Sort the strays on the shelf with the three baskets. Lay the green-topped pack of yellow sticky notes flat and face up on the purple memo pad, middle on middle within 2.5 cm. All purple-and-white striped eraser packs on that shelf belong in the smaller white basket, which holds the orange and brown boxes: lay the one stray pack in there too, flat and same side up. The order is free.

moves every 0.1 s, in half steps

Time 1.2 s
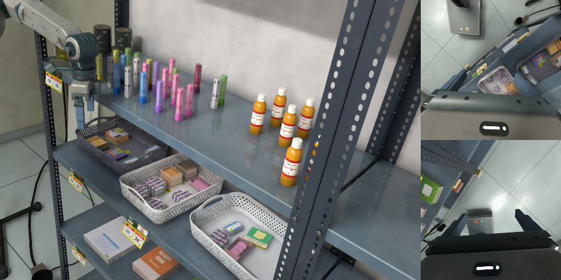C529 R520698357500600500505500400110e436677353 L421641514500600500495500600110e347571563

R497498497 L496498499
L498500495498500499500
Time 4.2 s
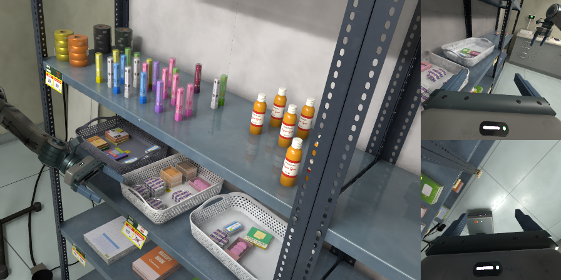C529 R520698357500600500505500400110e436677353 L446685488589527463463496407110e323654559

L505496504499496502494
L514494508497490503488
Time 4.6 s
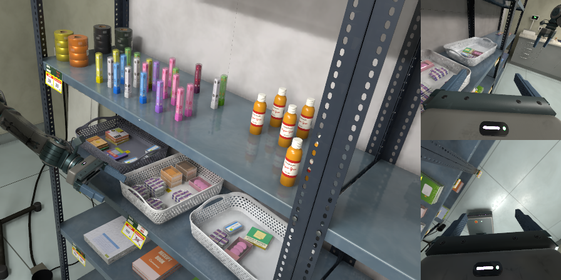C529 R520698357500600500505500400110e436677353 L448684489590527467467493406110e323659557

L567498520490472515500
L589502515488466519492
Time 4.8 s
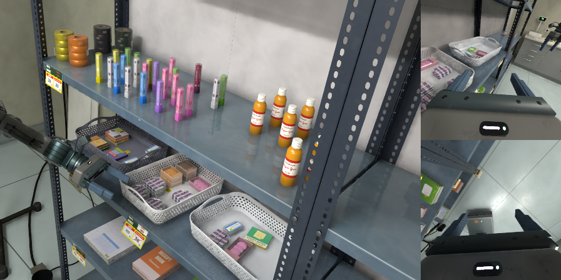C529 R520698357500600500505500400110e436677353 L453684492592530473475490404093e324668551

L607506507488464525500
L619512497487466529494
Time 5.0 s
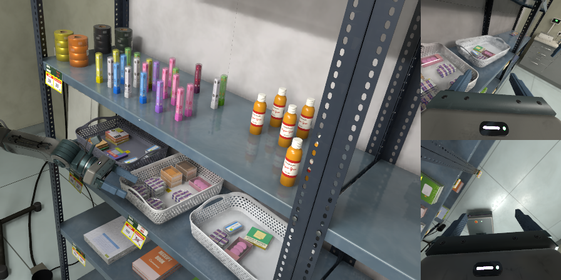C529 R520698357500600500505500400110e436677353 L461685493592534482486486402087e330684539

L627514489488466532500
L631520484489466534494
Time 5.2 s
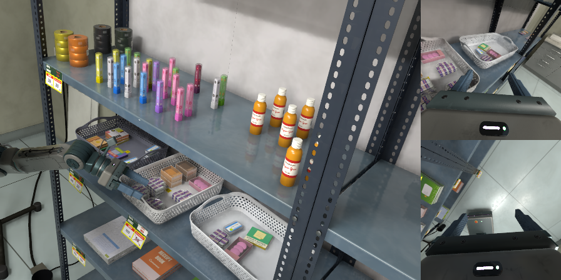C529 R520698357500600500505500400110e436677353 L472686493590542489497481402081e343699524

L632522480490464537500
L633524478489464539497
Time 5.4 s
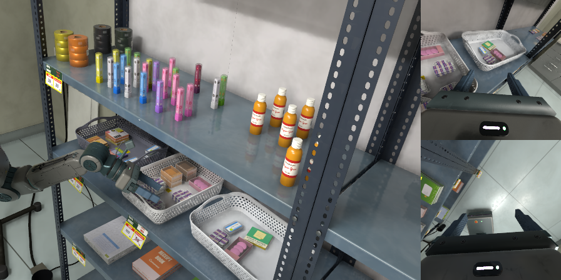C529 R520698357500600500505500400110e436677353 L483688492586550497509479403075e359707508

L631526478489462541500
L628530479490462543500
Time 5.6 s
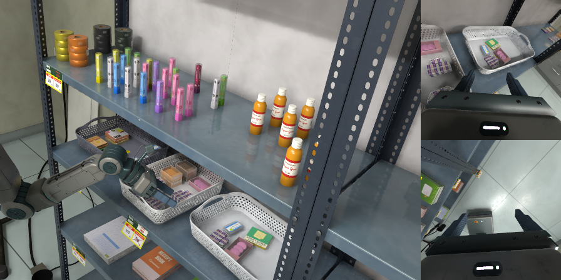C529 R520698357500600500505500400110e436677353 L494691491580559503521477405072e375709494

L623538481489460545500
L618544483489458550500
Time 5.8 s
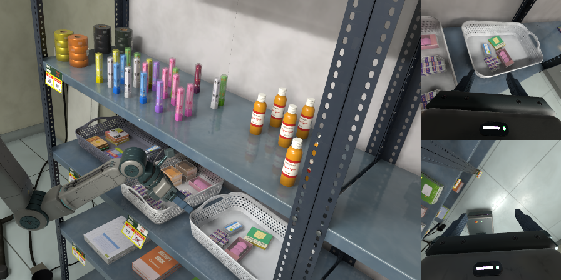C529 R520698357500600500505500400110e436677353 L505694489572569509533477408072e390706483

L606552487488458553500
L592556490487456555500
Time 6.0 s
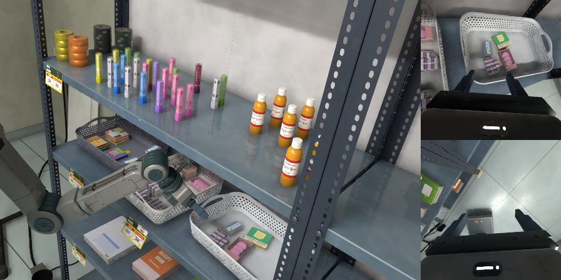C529 R520698357500600500505500400110e436677353 L514698487559579514547480414072e403700476

L574560497485456554500
L557560503486458553500
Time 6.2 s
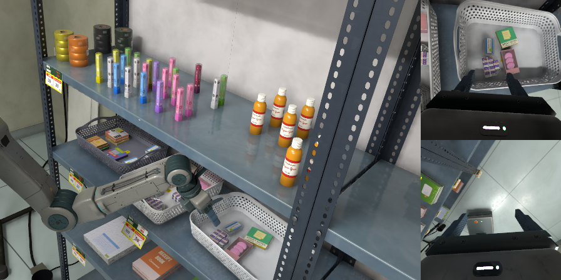C529 R520699357500600500505500400110e436677353 L521703486544588517559485421072e415693473

L541554505488462547500
L528546504491468539500
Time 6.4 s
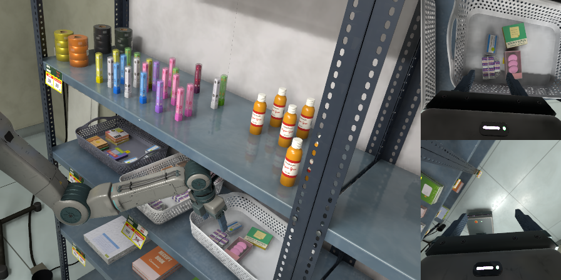C529 R520699357500600500505500400110e436678353 L526708486529594517569491429072e423685473

L518534505493476529500
L509522504495482519500
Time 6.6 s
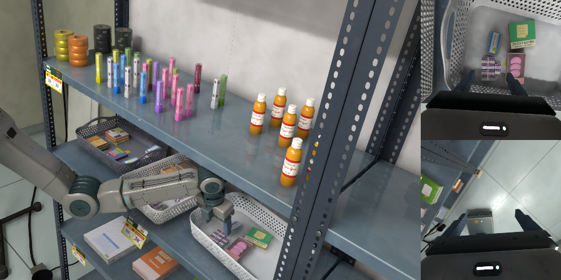C529 R520699357500600500505500400110e436678353 L528712487519597517575497434072e429679473

L503510503496490511500
hold
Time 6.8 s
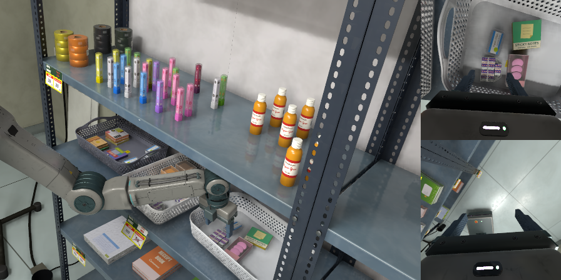C529 R520699357500600500505500400110e436678353 L529713487514598516578500437072e431676474

L497498501499498502500
hold
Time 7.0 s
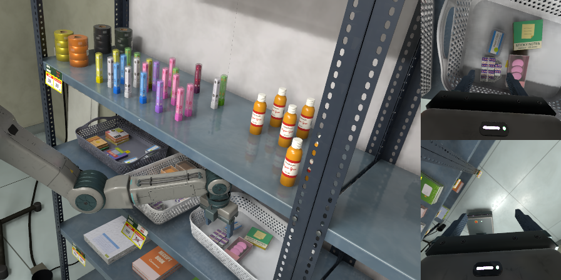C529 R520698357500600500505500400110e436678353 L529713487513598516578500438072e432676474

L498498499
hold
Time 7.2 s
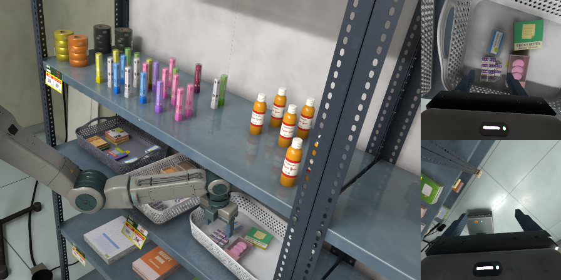C529 R520698357500600500505500400110e436678353 L529713487513598516578500438072e432675474

hold
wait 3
L494494500
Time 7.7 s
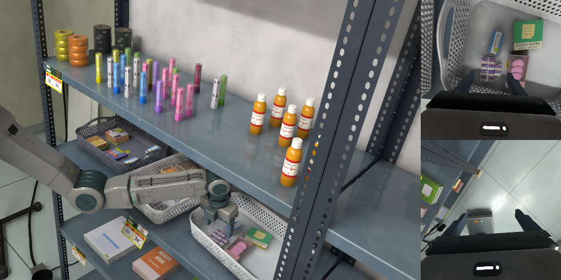C529 R520698357500600500505500400110e436677353 L529713487513598516578500438072e432675474

hold
hold
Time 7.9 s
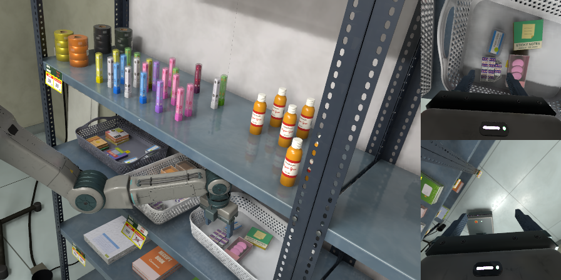C529 R520698357500600500505500400110e436677353 L528713487513598516578500438072e432676474

hold
L499510504
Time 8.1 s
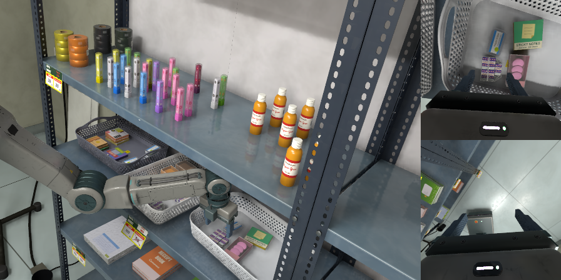C529 R520698357500600500505500400110e436677353 L528713487513598516578500438072e432676474

L501526509
L503538510
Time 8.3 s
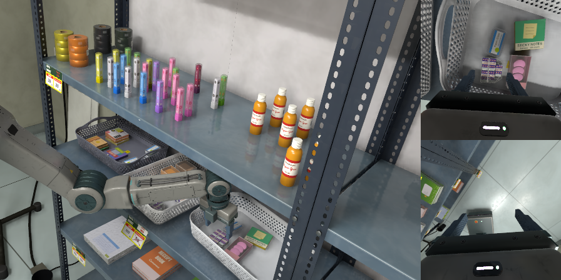C529 R520698357500600500505500400110e436677353 L529716488513598516578500438072e432676474

L502540507
L499536504
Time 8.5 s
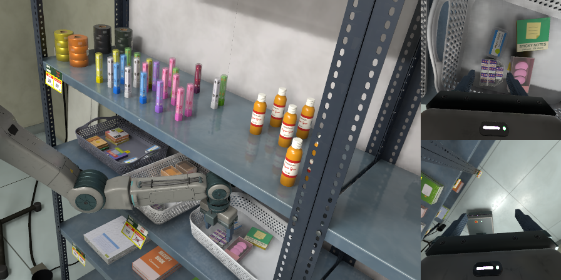C529 R520698357500600500505500400110e436677353 L529719488513598516578500438072e432676474

L497530501
L497526501
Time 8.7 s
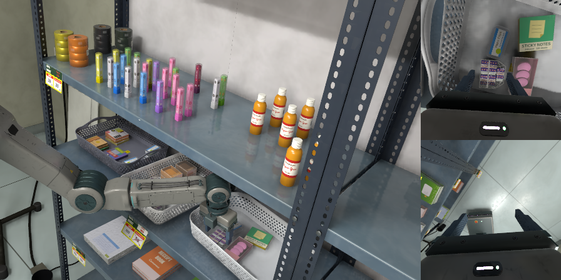C529 R520698357500600500505500400110e436678353 L529722488513598516578500438072e431676475

L497520501
L497514501
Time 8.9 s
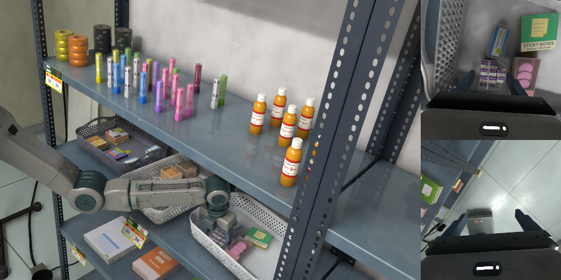C529 R520698357500600500505500400110e436678353 L529724488513598516578500438072e431676475

hold
hold
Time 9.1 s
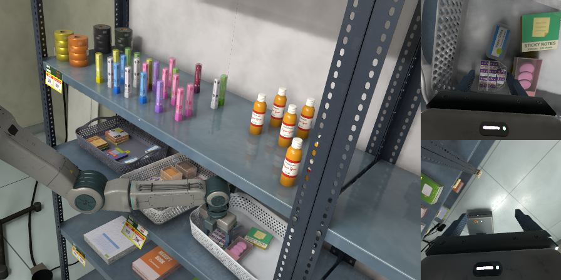C529 R520698357500600500505500400110e436678353 L529725489513598516578500438072e431676475

L498496499500500500497
L496496499
hold
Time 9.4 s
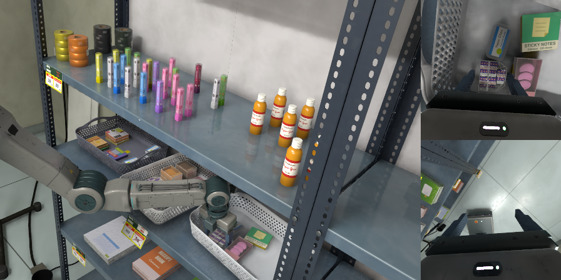C529 R520698357500600500505500400110e436678353 L529724489513598516578500438072e431676475

hold
L498498499500500500497
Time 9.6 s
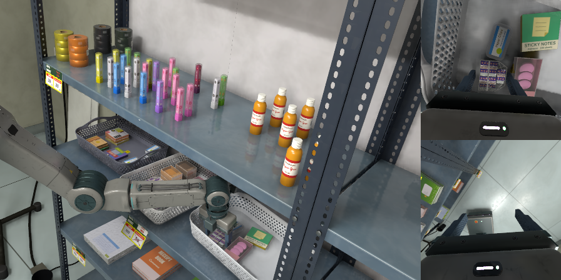C529 R520698357500600500505500400110e436678353 L529724488513598516578500438069e431676475

hold
L498496499500500500497
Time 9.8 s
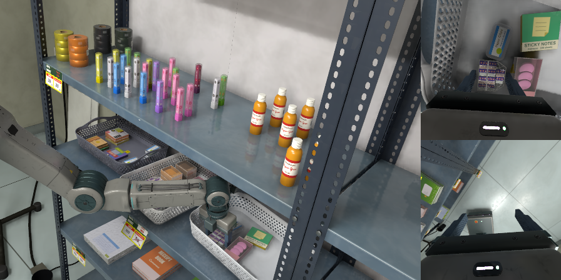C529 R520698357500600500505500400110e436678353 L529725488513598516578500438066e431676475

hold
L496496500500500500497
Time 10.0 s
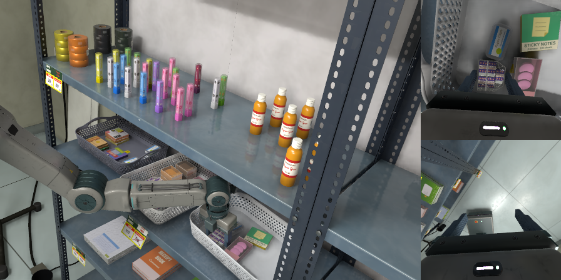C529 R520698357500600500505500400110e436677353 L529724488512598516578500438063e431676475

hold
L496496500501500498497
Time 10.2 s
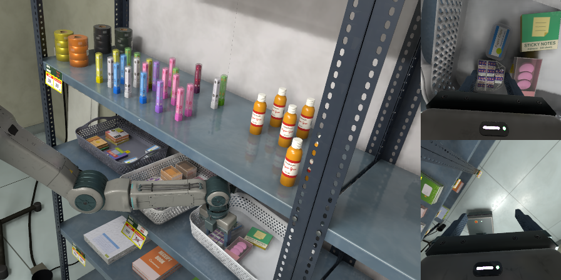C529 R520698357500600500505500400110e436677353 L529724488512598516578500438060e431676475

hold
hold
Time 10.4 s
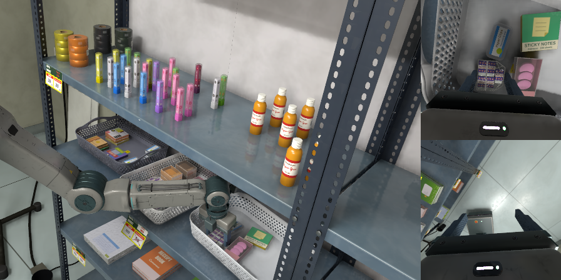C529 R520698357500600500505500400110e436677353 L529724488513598516578500438060e431677474

L498498499
hold
hold
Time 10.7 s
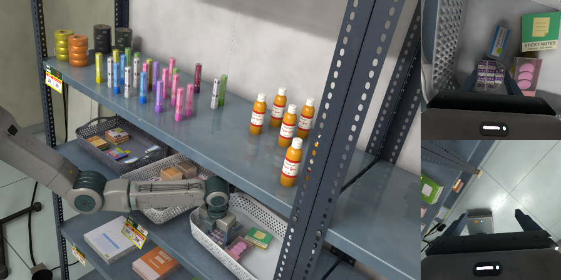C529 R520698357500600500505500400110e436677353 L529724488513598517578500438060e431677474

hold
hold
L498484499500502500500
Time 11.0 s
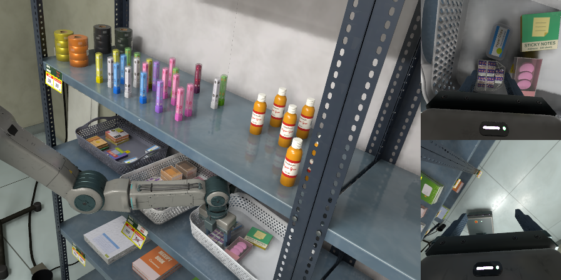C529 R520698357500600500505500400110e436677353 L529724488513598516578500438060e431677474

L498470499500500500500
L499450502500492500500
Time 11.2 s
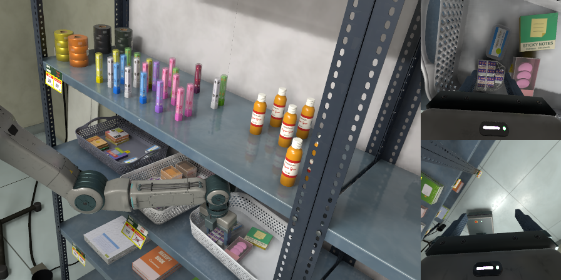C529 R520699357500600500505500400110e436677353 L529722488513598516578500438060e431676474

L499440504498480499500
L499440508497462501500
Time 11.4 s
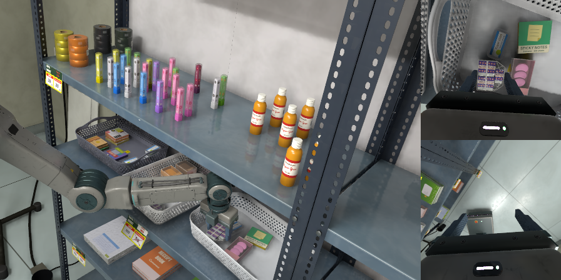C529 R520698357500600500505500400110e436677353 L529717489512598517582500443060e432675474

L498448512496446500500
L499458513495434502500
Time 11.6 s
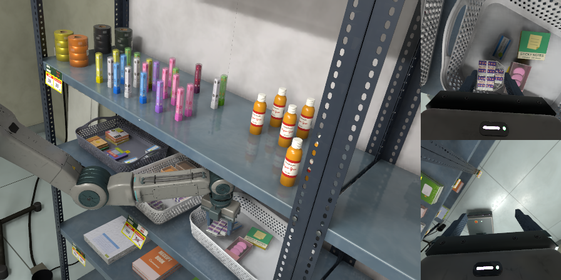C529 R520698357500600500505500400110e436677353 L529713490509598517590499456060e434673475

L498468512495426502500
L496474511494424504500
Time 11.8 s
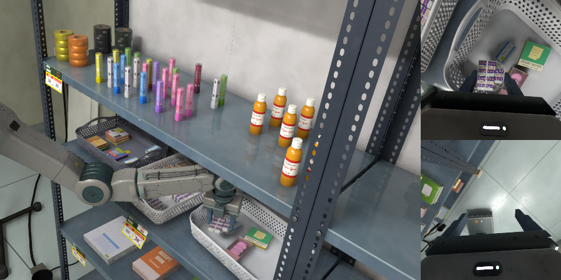C529 R520698357500600500505500400110e436678353 L530711491504598517597500476060e436670476

L494480510494424504500
L492484510494424504500
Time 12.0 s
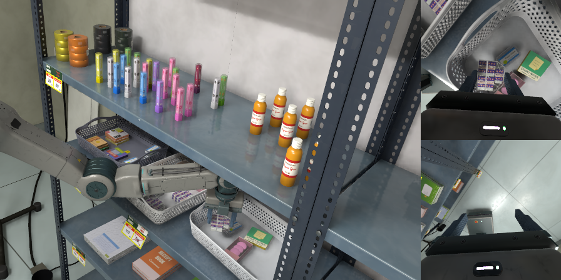C529 R520698357500600500505500400110e436678353 L529710492500599516600501497060e438666476

L492486510494422504500
L491488507493422506500
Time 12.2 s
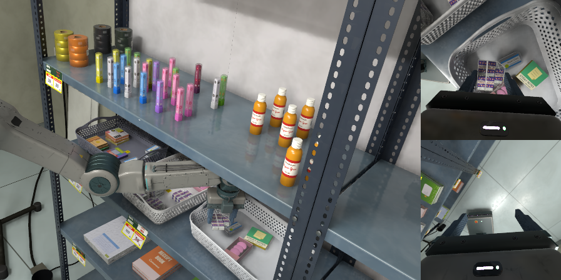C529 R520698357500600500505500400110e436678353 L529709492495599513598502519060e440663478

L491490507492424505500
L489492506491424507500
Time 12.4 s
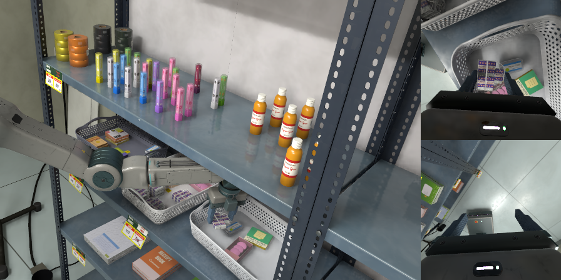C529 R520698357500600500505500400110e436678353 L529709493491599510592505539060e442659479

L487492506489424506500
L486490503488424508500
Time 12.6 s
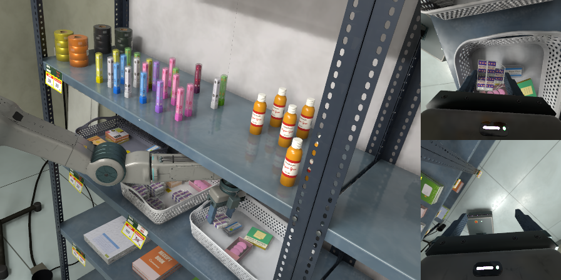C529 R520698357500600500505500400110e436678353 L528709493488599504581508558060e444656481

L485490501486424509500
L485490501485424511500
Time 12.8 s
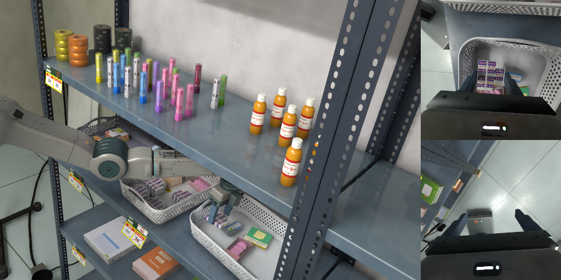C529 R520698357500600500505500400110e436678353 L527708494485599497567512573060e445653483

L483490500483426511500
L482486497480426512500
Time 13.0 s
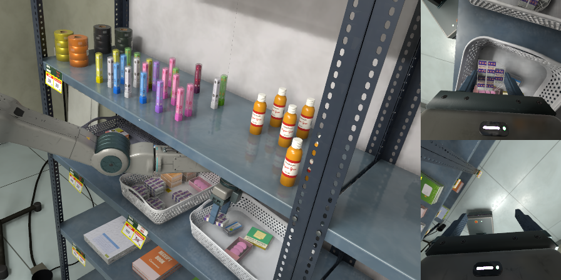C529 R520698357500600500505500400110e436678353 L526708494483598489550518585060e445650485

L478486496480426514500
L478482496476428517500
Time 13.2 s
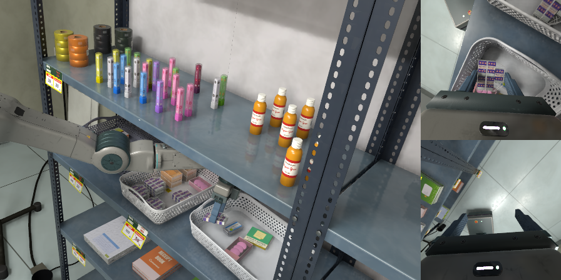C529 R520698357500600500505500400110e436678353 L525707493483596480531525592060e445650488

L477482493476430518500
L475478493473430520500
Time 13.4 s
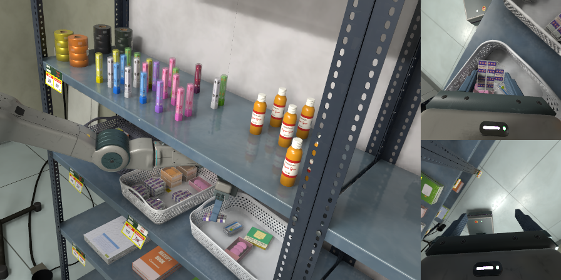C529 R520698357500600500505500400110e436678353 L524706493483594470511532594060e444651491

L471476491472430522500
L468472494472430523500
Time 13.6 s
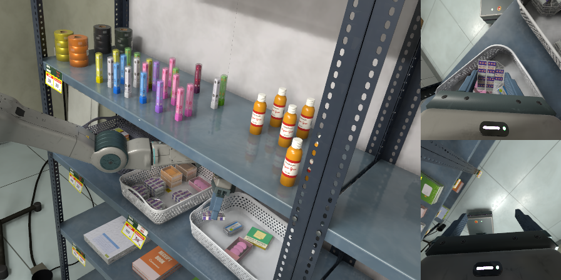C529 R520698357500600500505500400110e436678353 L522704492484590459490540591060e442654494

L465470497472432523500
L460468504474432524500
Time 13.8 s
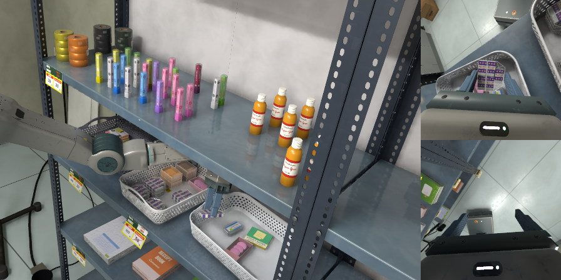C529 R520698357500600500505500400110e436678353 L519702492487585450470545584060e439658497

L452468507474432524500
L439472519477430526500
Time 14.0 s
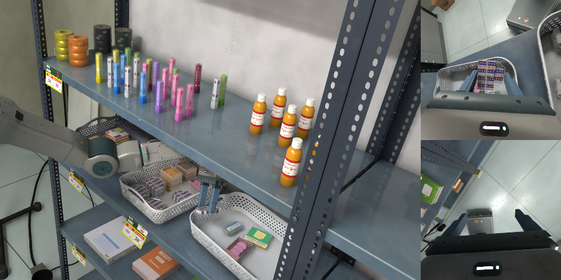C529 R520698357500600500505500400110e436678353 L516699493492581442452548573060e434664501

L428476532483430528500
L416486547490430531500
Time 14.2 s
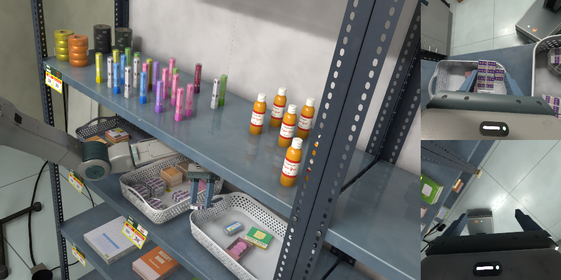C529 R520698357500600500505500400110e436678353 L510698496498578437435547560060e427671506

L411496558498432533500
L407508569506432534500
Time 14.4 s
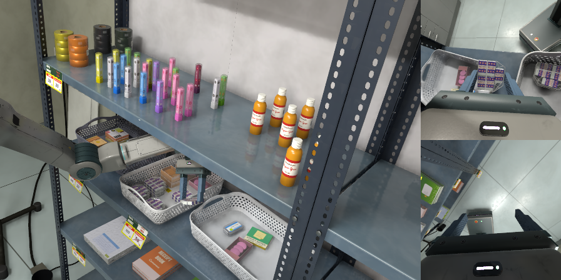C529 R520698357500600500505500400110e436677353 L503698501503578437421540546060e418677512

L410518577514434535500
L415524581523436535500
